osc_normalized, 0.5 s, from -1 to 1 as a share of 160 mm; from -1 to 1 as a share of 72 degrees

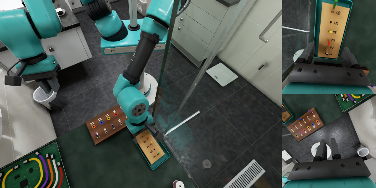R 594 -341 236, 35 4 -94, 9 -100 -1, 16. L 746 -38 57, 29 14 -95, 43 -90 0, 76. Camera 890 -66 630, -50 7 -86, 13 99 0

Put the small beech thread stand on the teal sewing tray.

[0.000, 0.000, 0.000, 0.000, 0.000, 0.000, 0.67, -0.149, -0.263, 0.552, 0.000, 0.000, 0.000, -0.62]
